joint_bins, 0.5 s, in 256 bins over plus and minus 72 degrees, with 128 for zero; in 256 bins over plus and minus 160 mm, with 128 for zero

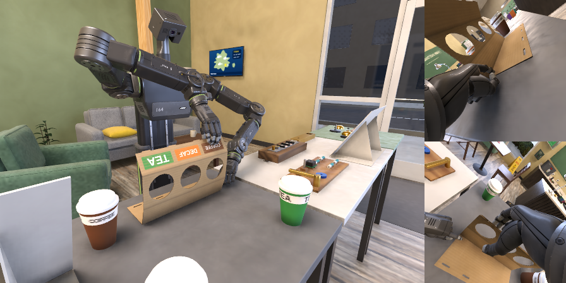R joints 112 27 -111 119 68 -69 92, 464 -27 204, -9 0 -100, 99 11 -9, 48, tips 13 9 105, 18 68 105, 4 70 105, -11 70 102, -23 72 92. L joints 50 48 -90 108 30 -16 28, 443 52 -13, 17 -28 -94, -50 80 -33, 0, tips 27 -65 80, 24 -96 100, 5 -34 54, -8 -32 49, -18 -32 46. Torso joints 740. Base. Camera 1048 -441 387, -78 57 -26, 59 81 0

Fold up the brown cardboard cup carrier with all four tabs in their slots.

127 127 126 125 120 130 130 152 128 128 128 128 129 129 128 128 128 128 128 128 128 128 128 128 128 128 127 128 128 128 0 128 128 128 128 131 128 128 128 128 128 128 128 128 128 128 129 128 128 128
